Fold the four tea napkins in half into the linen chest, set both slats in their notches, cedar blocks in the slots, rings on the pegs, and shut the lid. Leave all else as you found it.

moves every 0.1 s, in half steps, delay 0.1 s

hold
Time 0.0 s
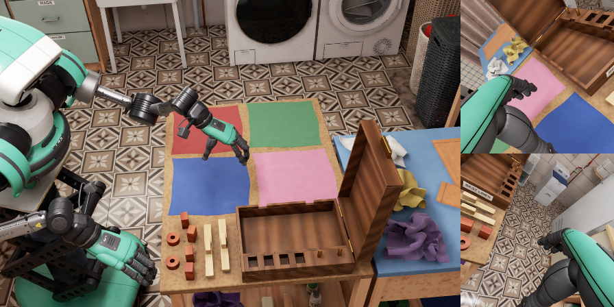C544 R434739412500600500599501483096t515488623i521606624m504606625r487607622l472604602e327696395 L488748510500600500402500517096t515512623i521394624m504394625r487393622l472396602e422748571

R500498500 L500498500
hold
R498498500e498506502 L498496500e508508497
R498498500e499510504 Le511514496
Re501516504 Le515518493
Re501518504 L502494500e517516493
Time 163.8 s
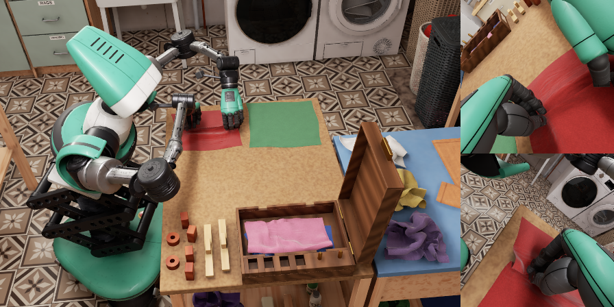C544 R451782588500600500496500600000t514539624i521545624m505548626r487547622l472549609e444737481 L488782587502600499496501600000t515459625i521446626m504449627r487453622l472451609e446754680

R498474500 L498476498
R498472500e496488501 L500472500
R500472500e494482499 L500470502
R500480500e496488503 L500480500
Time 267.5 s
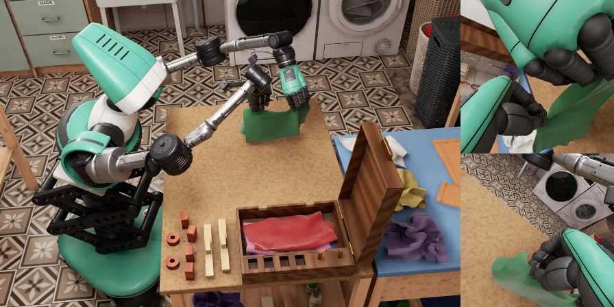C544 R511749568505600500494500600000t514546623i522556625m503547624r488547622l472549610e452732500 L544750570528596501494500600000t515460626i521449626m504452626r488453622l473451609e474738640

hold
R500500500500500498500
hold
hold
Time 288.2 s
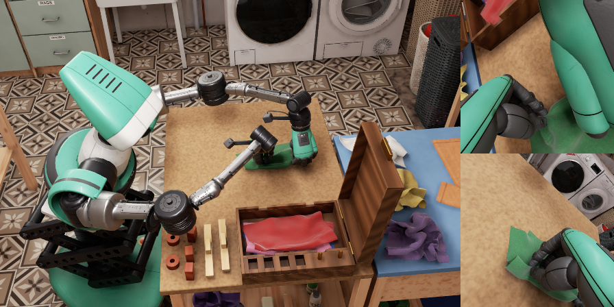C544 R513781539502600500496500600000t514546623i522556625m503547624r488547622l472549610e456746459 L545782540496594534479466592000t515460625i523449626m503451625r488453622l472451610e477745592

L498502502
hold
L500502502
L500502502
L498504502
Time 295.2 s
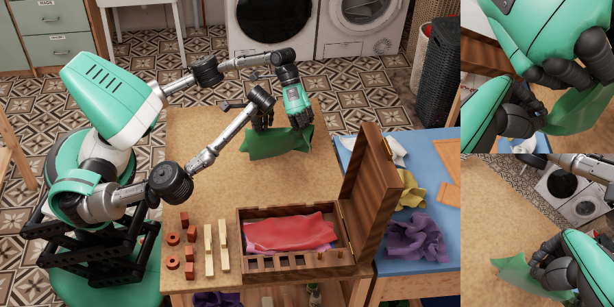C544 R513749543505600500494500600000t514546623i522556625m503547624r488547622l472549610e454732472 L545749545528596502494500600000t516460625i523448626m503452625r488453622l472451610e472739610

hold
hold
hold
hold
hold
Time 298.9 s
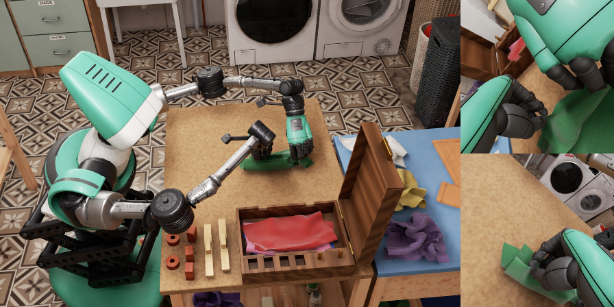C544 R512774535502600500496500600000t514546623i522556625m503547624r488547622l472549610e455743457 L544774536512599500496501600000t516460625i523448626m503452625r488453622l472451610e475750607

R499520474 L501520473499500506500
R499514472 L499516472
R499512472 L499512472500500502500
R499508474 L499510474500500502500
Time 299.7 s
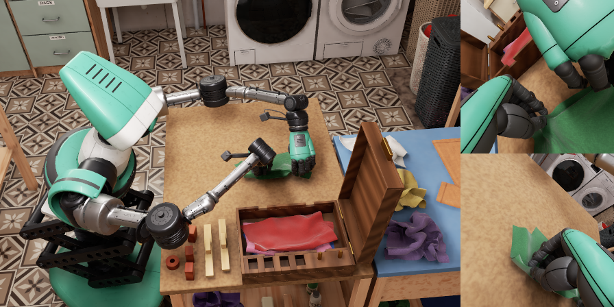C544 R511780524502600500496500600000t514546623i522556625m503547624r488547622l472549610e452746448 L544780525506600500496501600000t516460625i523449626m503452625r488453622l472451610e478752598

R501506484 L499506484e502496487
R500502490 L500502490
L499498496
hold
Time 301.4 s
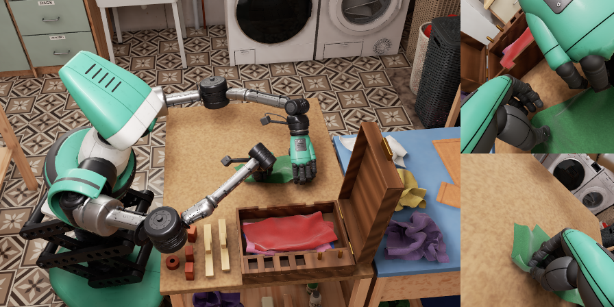C544 R511782521502600500496500600000t514546623i522556625m503547624r488547622l472549610e451747445 L544781522505600499496501600030t515476624i521431626m504430625r488431622l472428609e478751595

L498492500
L498488502
L501480506
L502474510
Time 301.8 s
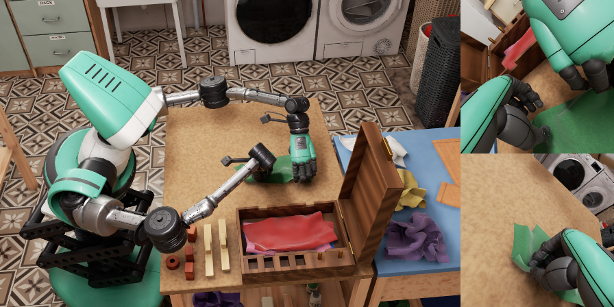C544 R511782522502600500496500600000t514546623i522556625m503547624r488547622l472549610e451747445 L544778523506600499496501600030t515476624i521431626m504430625r488431622l472428609e478750595

L505470517
L509466525
L508466533
L509468539
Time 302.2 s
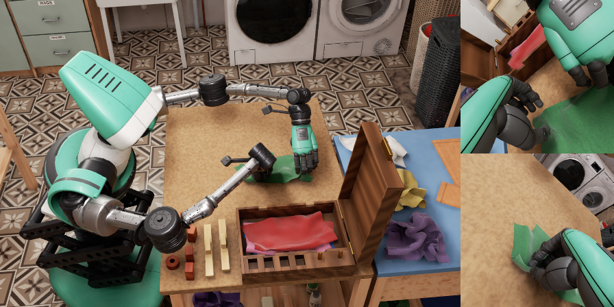C544 R511782521502600500496500600000t514546623i522556625m503547624r488547622l472549610e451747445 L545772528506600499496501600030t515476624i521431626m504430625r488431622l472428609e478747595

L513474547
L511482549
L510490545
L506494535
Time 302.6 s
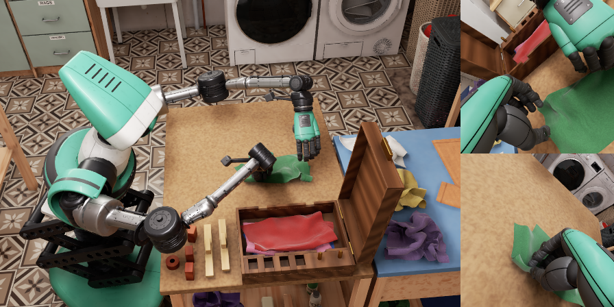C544 R511782522502600500496500600000t514546623i522556625m503547624r488547622l472549610e451747445 L548768537506600499496502600030t515476624i521431626m504430625r488431622l472428609e477746597

L504496522
hold
hold
hold
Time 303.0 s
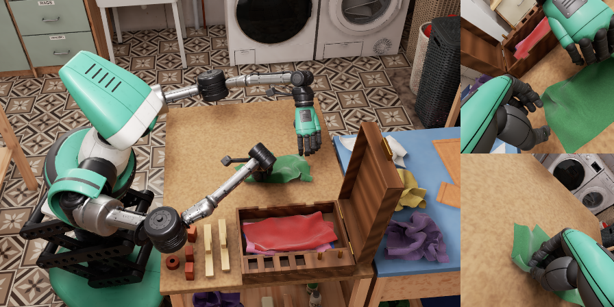C544 R511782522502600500496500600000t514546623i522556625m503547624r488547622l472549610e451747445 L549768540506600499496501600030t515476624i521431626m504430625r488431622l472428609e477746598

L499504504t500497500i500504500m500502500r500504500l500503500
L498508511500500502500t500491500i500509500m500508500r500506500l500509500
L499514514t500489500i500506499m500511500r500506500l500510500
L499514514t500496500i500507499m500505500r500506500l500505500
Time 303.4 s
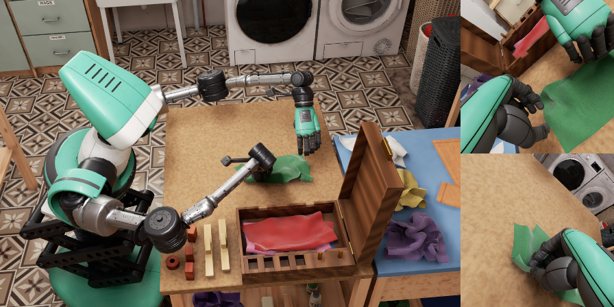C544 R511782522502600500496500600000t514546623i522556625m503547624r488547622l472549610e451747445 L548769542505600499496501600016t515468624i521438625m504438625r488436622l472436609e477747599

L497516519t500496500i500504500m500504500r500505500l500503500e498504523
L498516521t500497499i500502500m500500499
L498520521500500502500t500499500i500501500m500502500
L498520521t500497499i500502499
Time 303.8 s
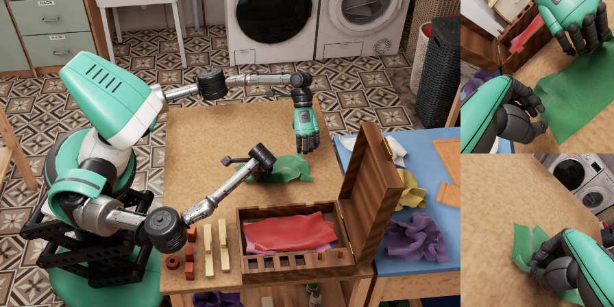C544 R511782522502600500496500600000t514546623i522556625m503547624r488547622l472549610e451747445 L548773545505600499496501600009t515465624i521441625m504440625r488441622l472439609e476748603

L498522521t501492498i500505499m500502500
L497524517t500499500i501500500m500499500
L496526511t500495499i500502500m500501500
L497524509t499505502i500498501m500500501
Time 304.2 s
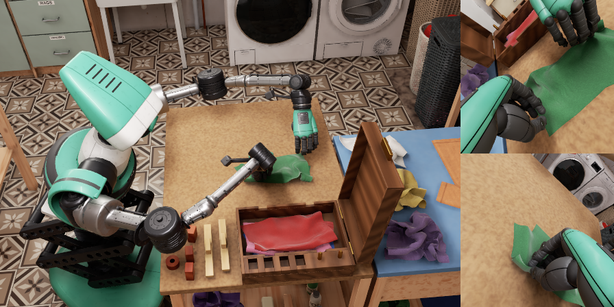C544 R511782522502600500496500600000t514546623i522556625m503547624r488547622l472549610e451747445 L548778549504600499496501600003t516461623i521443625m504441625r488441622l472439609e476751606

L499524504
L499522504t500504501
L498520502i500499500
L498516502
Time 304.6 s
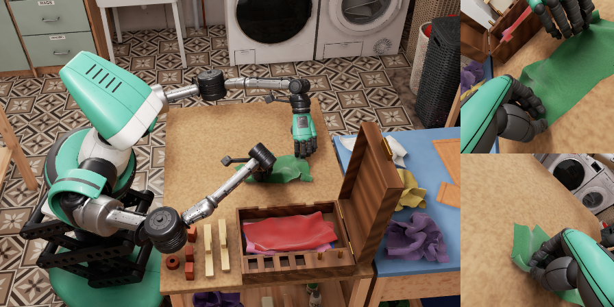C544 R511782521502600500496500600000t514546623i522556625m503547624r488547622l472549610e451747445 L547783550504600499496501600007t515464625i521442625m504442626r488441622l472439609e475753609

L500508500
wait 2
Lt500501500
hold
L501502496m500500499
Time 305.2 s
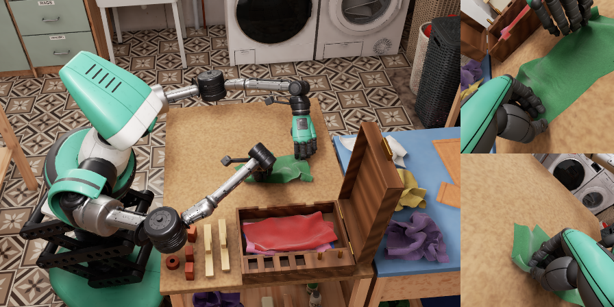C544 R511782522502600500496500600000t514546623i522556625m503547624r488547622l472549610e451747445 L547784550504600499496501600007t515465624i521442625m504442626r488441622l472439609e475754609

L505502493
L508502490
L510502488t499499500
L512502486
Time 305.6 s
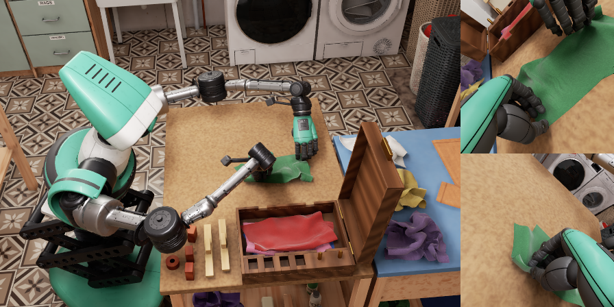C544 R511782522502600500496500600000t514546623i522556625m503547624r488547622l472549610e451747445 L548784549504600499496501600009t516467625i521442625m504442625r488441622l472439609e476754608

L511502484
L513502483t498497499
L513502481t498496499
L513502481t498496499
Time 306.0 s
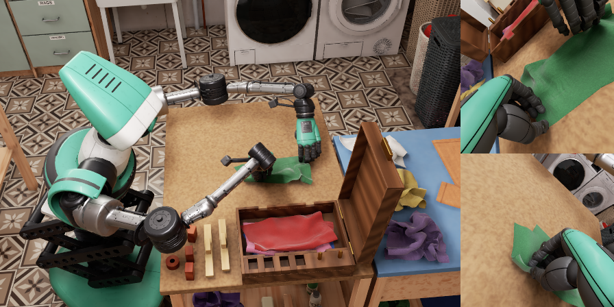C544 R511782522502600500496500600000t514546623i522556625m503547624r488547622l472549610e451747445 L551784546504600499496501600009t515466625i521442625m504442625r488441622l472439609e477753601

L513502481
L513500479500500500500
L511500480t499497500
L511500480i500498501
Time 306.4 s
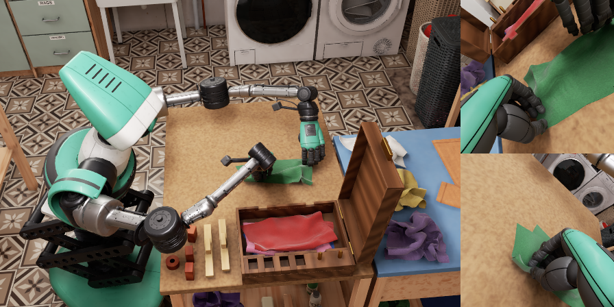C544 R511782522502600500496500600000t514546623i522556625m503547624r488547622l472549610e451747445 L554784542503600499496501600007t514465625i521443625m504442625r488441622l472439609e478752594

L511500482
L509500480t499498499i500499500
L509500480
L507500482t500499499i500499500
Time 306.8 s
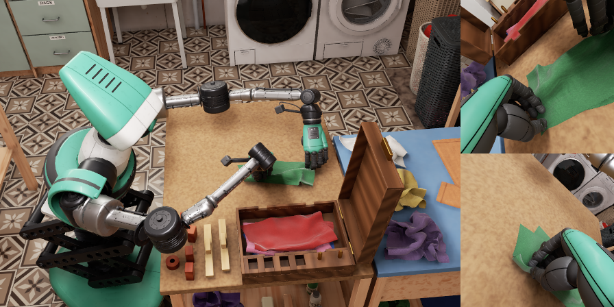C544 R511782522502600500496500600000t514546623i522556625m503547624r488547622l472549610e451747445 L555784538503600499496501600005t514463624i521443625m504442625r488441622l472439609e479751586

L505500485t501501500
L504500487t501502501
L504500489i500498501
hold
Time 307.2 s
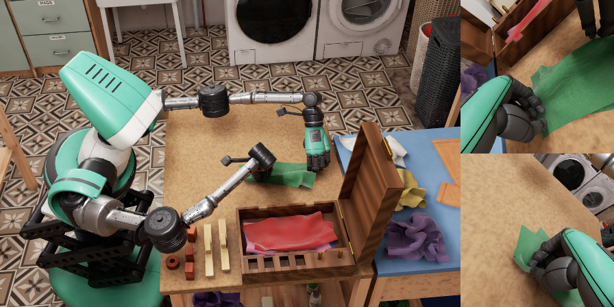C544 R511782522502600500496500600000t514546623i522556625m503547624r488547622l472549610e451747445 L557784535504600499496501600008t515465625i521442625m504442625r488441622l472439609e478749579

hold
Lt500499499
hold
L500500500t500501499i500496500m500498500r500498500l500498500
L500490500t500508500i500489500m500492501r500492500l500492500
L498478498500500498500t500513500i500482500m500487501r500489500l500490500
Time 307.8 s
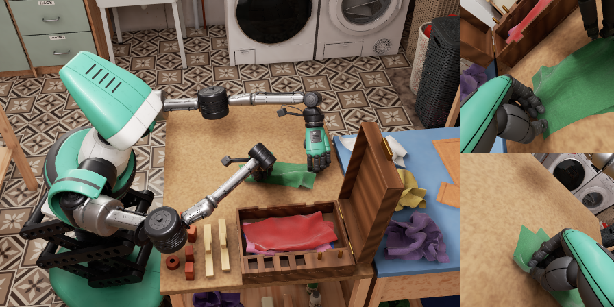C544 R511782521502600500496500600000t514546623i522556625m503547624r488547622l472549610e451747445 L557784535504600499496501600010t515466624i521441625m504441625r488440622l472438609e478748577

L493468495t500514500i500484500m500487500l500489500
L489466496500500498500t500509500i500493500r500491500l500491500
L486464490500500498500i500499500m500496500
L483464485i500502500
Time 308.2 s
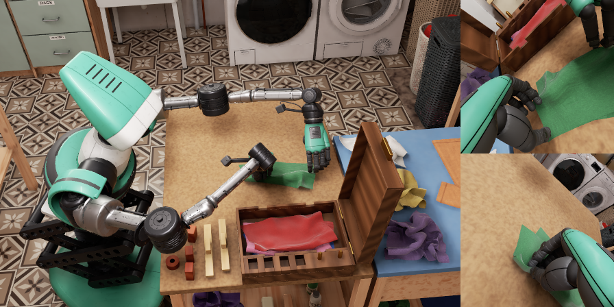C544 R511782522502600500496500600000t514546623i522556625m503547624r488547622l472549610e451747445 L555778534505600499496501600039t515480624i521424625m504427625r488427622l472424609e478747583

L480464481
L480468479e496484513
L479476475
L480484471
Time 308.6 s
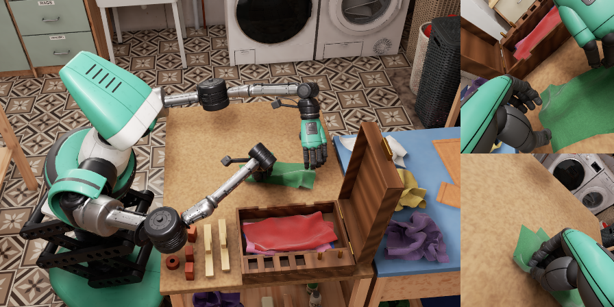C544 R511782521502600500496500600000t514546623i522556625m503547624r488547622l472549610e451747446 L551771530505600499496501600040t515481624i521426625m504426625r488425622l472423609e478744586

L483490473
L486492478
R500498500 L492494489
L495496497
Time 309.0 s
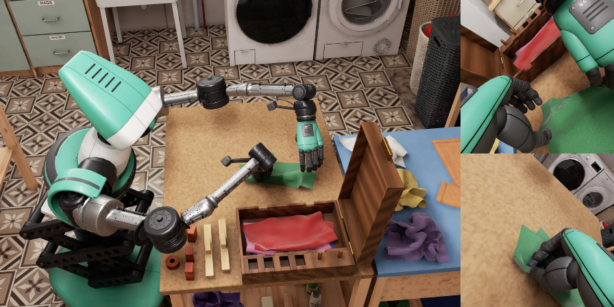C544 R511782521502600500496500600000t514546623i522556625m503547624r488547622l472549610e451747446 L548769525505600499496501600040t515481624i521426625m504426625r488425622l472423609e478744586

hold
hold
L503504506498500498500
L508508511493500497500
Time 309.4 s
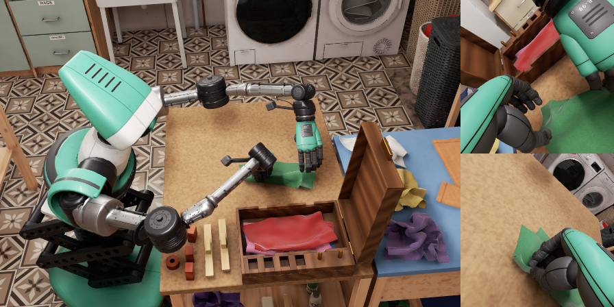C544 R511782522502600500496500600000t514546623i522556625m503547624r488547622l472549610e451747446 L548769525505600499496501600040t515481624i521426625m504426625r488425622l472423609e478744587

L511510516489500496500
L514512520487502494500
L514516520487502494500
L516516519487502494500
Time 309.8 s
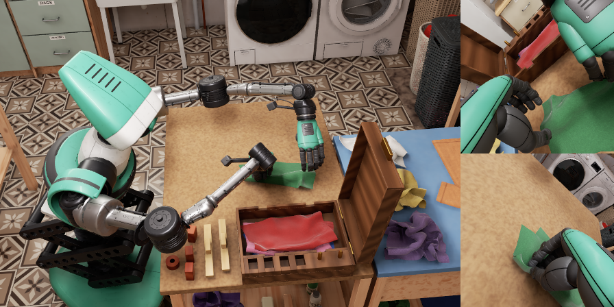C544 R511782522502600500496500600000t514546623i522556625m503547624r488547622l472549610e451747446 L551771528509599491497509600040t515481624i521426625m504426625r488425622l472423609e478748593

L516518521485502495500
L516518523485502495500
L516518523487500494500
L514520520489500494500
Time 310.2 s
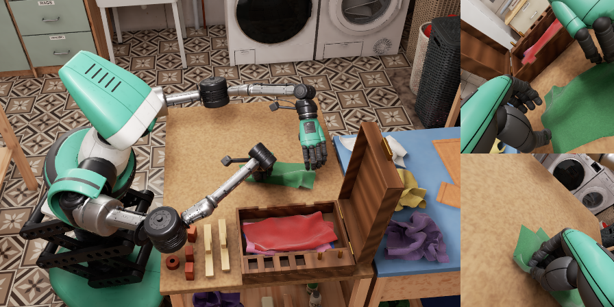C544 R511782522502600500496500600000t514546623i522556625m503547624r488547622l472549610e451747446 L554775532512597481499520598040t515481624i521426625m504426625r488425622l472423609e478753598

L509526515
L504530509496502499500
L501528506
L500524502500500500500
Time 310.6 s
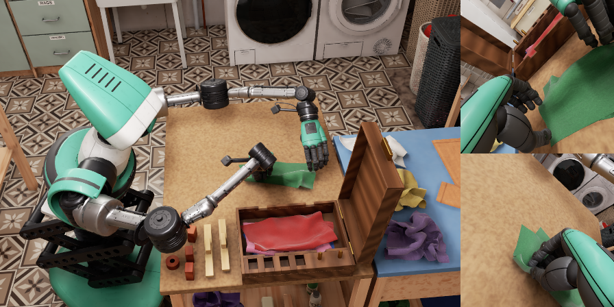C544 R511782521502600500496500600000t514546623i522556625m503547624r488547622l472549610e451747446 L556780534514596476500524597040t515481624i521426625m504426625r488425622l472423609e478757600

L500512500
hold
hold
hold
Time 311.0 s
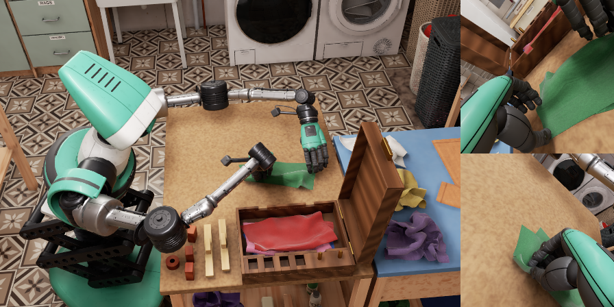C544 R511782522502600500496500600000t514546623i522556625m503547624r488547622l472549610e451747446 L556783535514596476500524597039t515480624i521426625m504426625r488425622l472423609e477758600

L501504496
L502504489
L503504485
L505504483
L507506482
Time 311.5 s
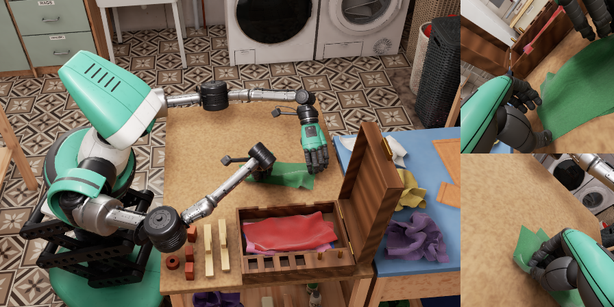C544 R511782522502600500496500600000t514546623i522556625m503547624r488547622l472549610e451747446 L557782533514596477500524597042t515483624i521426625m504426625r488425622l472423609e478758598

L507506480t500497500
L506506479
L506506477t500496500
L506506479t500495500
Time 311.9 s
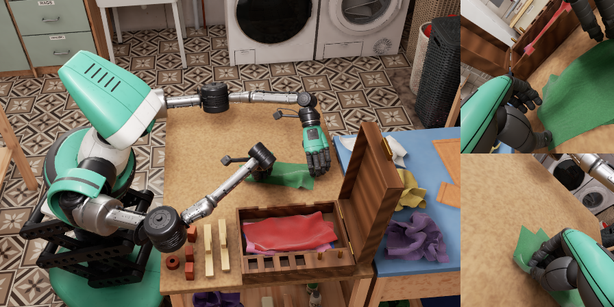C544 R511781522502600500496500600000t514546623i522556625m503547624r488547622l472549610e451747446 L558782530514596477500523597043t515484624i521426625m504426625r488425622l472423609e478757593

L506506477t500494500
L506506477
L506506479t501495500
L505504481
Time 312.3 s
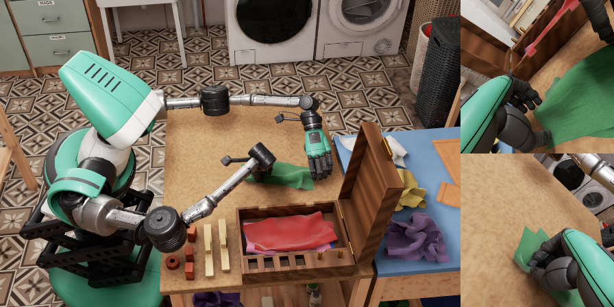C544 R511782522502600500496500600000t514546623i522556625m503547624r488547622l472549610e451747446 L559782526514596477500523597040t514481625i521426625m504426625r488425622l472423609e479756589

L505504481t501496500
L503504483
L504504487
L503504491
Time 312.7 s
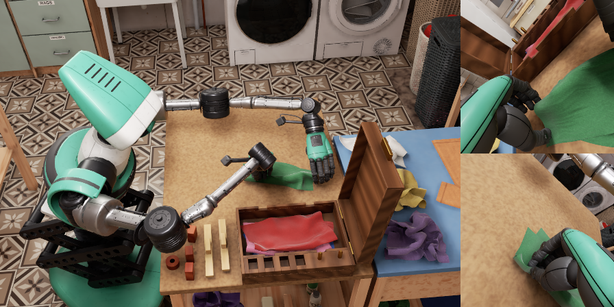C544 R511781522502600500496500600000t514546623i522556625m503547624r488547622l472549610e451747446 L560782523514596477500524597039t515480625i521426625m504426625r488425622l472423609e479754583

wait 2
Lt500498499
L500498498t500503499i500495500m500495500r500496500l500495500
L498488498t500510500i500490500m500490500r500490500l501493500
L494474499t500512500
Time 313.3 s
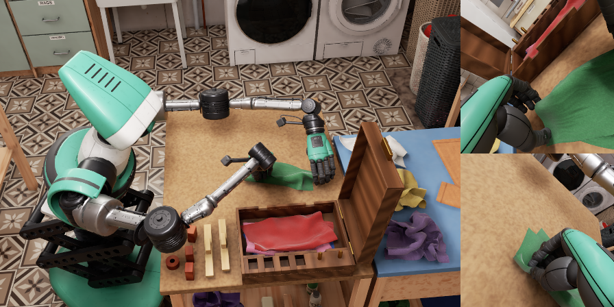C544 R511782522502600500496500600000t514546623i522556625m503547624r488547622l472549610e451747446 L560782522514596477500524597040t515480624i521425625m504425625r488424622l472422609e479754583

L488466500502500498500t500508500l501496500
L482464499l500497500e500486535
L479466496504498499500
L483468495504498499500
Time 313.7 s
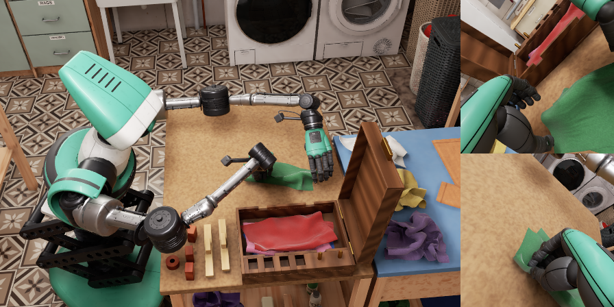C544 R511782521502600500496500600000t514546623i522556625m503547624r488547622l472549610e451747446 L557776522515596478500523597059t515491624i521416625m504416625r488415622l473414609e479751589

L485470495
L487478498502500500500
hold
hold
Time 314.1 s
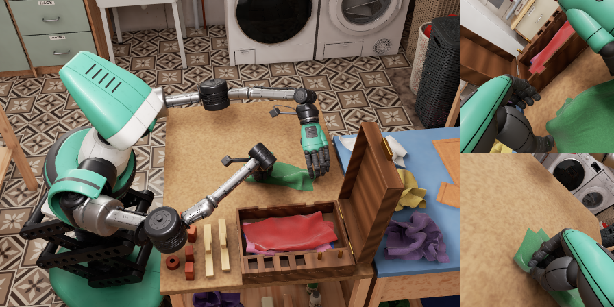C544 R511781521502600500496500600000t514546623i522556625m503547624r488547622l472549610e451747446 L554771521516597480499521598060t515491624i521416625m504416625r488415622l473414609e478750591

hold
hold
hold
R499500504 L498498502 B500498500
R499500508 L499498506 B501497500
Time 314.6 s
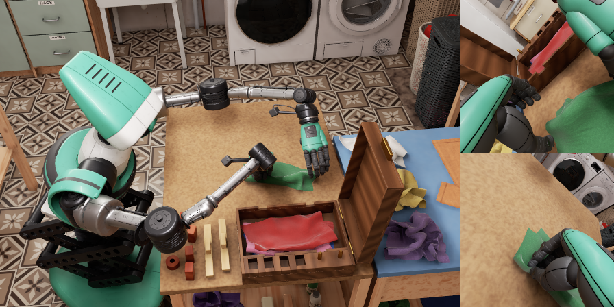C544 R511782522502600500496500600000t514546623i522556625m503547624r488547622l472549610e451747445 L554771521516597480499520598060t515491624i521416625m504416625r488415622l473414609e478750591

R499500508 L500500510 B501495500
R500498512 L498500513 B501494500
R497498517 L499500516 B502492500
R497498519 L497496519 B503491500
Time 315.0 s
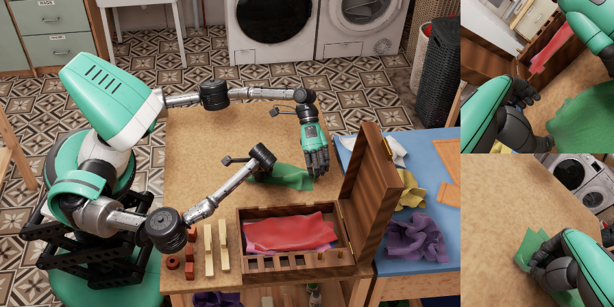C544 R511782522501600500496500600000t514546623i522556625m503547624r488547622l472549610e452747445 L554771521516597480499520598060t515491624i521416625m504416625r488415622l473414609e478750591

R498500521 L500500522 B502489500
R498500525 L498500525 B502488500
R497498527e505492517 L497498527 B503487500
R497500529 L497498527 B503486500
